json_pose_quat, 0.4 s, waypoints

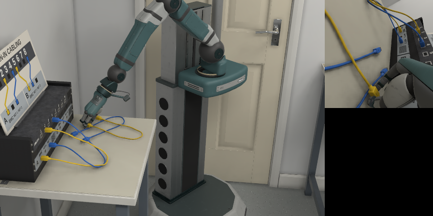R -81 -590 15, -41 -12 -91, 29 -96 -1, 5, tips 15 32 125, 15 61 126, 7 43 74. Base. Camera 1360 -1618 949, -63 64 -44, 71 71 1
{"arm": {"position": [-0.081, -0.590, 0.015], "rotation": [0.029, 0.966, 0.143, -0.214], "gripper": 0.005, "thumb": [0.015, 0.032, 0.125], "index": [0.015, 0.061, 0.126], "middle": [0.007, 0.043, 0.074]}, "base": [0.000, 0.000, 0.000]}

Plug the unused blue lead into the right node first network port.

{"arm": {"rotation": [0.028, 0.966, 0.143, -0.214], "gripper": 0.000, "thumb": [0.015, 0.038, 0.123], "index": [0.017, 0.053, 0.124], "middle": [0.007, 0.043, 0.073]}}
